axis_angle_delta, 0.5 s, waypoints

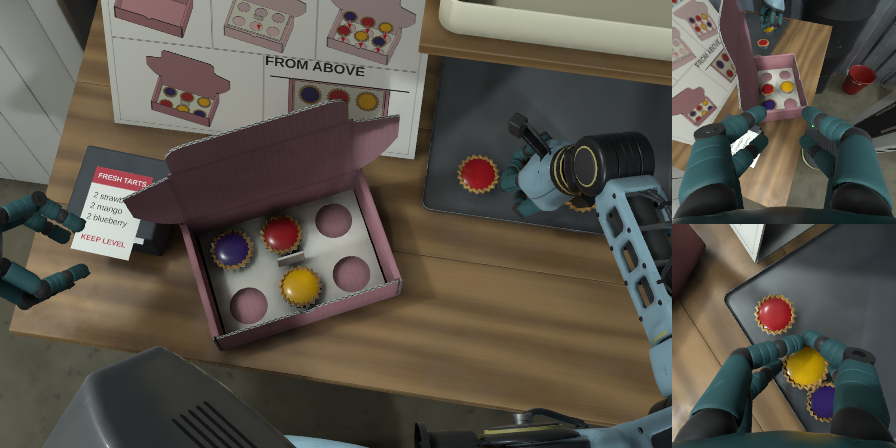R 488 -352 59, 30 29 -91, 70 -72 0, 0, tips 19 12 119, 19 27 131, -19 58 131, -19 -9 131. L 374 179 253, 6 -76 -64, -100 -8 0, 36, tips 19 26 131, 19 -26 131, -19 -26 131, -19 26 131. Base. Camera 33 -100 1255, 33 -1 -94, -8 -100 -2

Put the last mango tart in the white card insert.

right position: -5.1 9.1 4.6; rotation: -0.05 0.04 1.00 6.1; thumb: 0.0 0.0 0.0; index: 0.0 0.0 0.0; middle: 0.0 -0.7 0.1; ring: 0.0 0.7 -0.3
left position: 0.0 0.0 0.0; gripper: 3.6; thumb: 0.0 0.0 0.0; middle: 0.0 0.0 0.0; ring: 0.0 0.0 0.0
